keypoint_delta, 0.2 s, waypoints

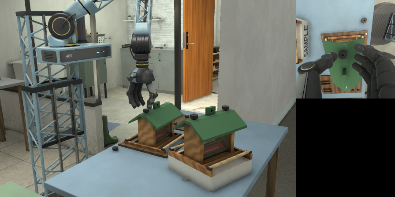R -31 385 1391, 0 100 0, -75 0 66, 46, tips 0 -35 176, 30 31 178, 0 35 178, -30 31 178. Base. Camera 609, -1 25 97, 100 3 0

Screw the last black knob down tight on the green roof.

R453515492496500504503500498t500501500i500501500m500498500r500500500 B500500500
